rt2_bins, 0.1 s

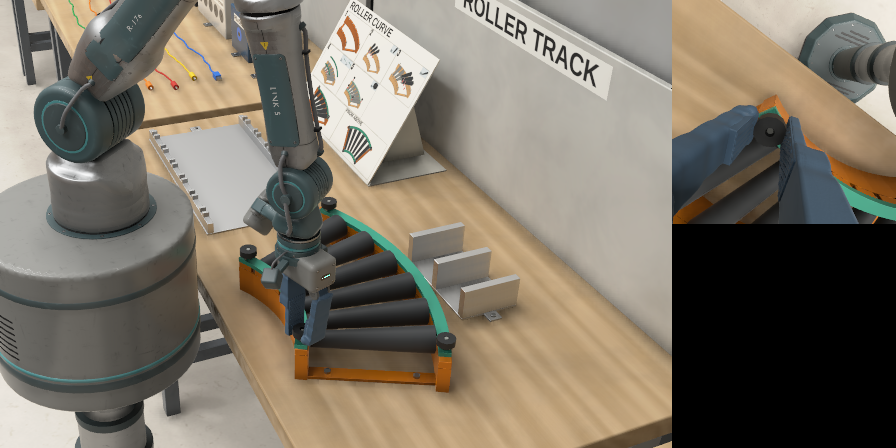R 182 -319 936, -1 1 -100, -5 100 1, 26. Base. Camera -534 -1235 1838, 56 65 -52, 77 -64 3

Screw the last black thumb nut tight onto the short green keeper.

0 130 127 128 128 128 83 253 128 128 128
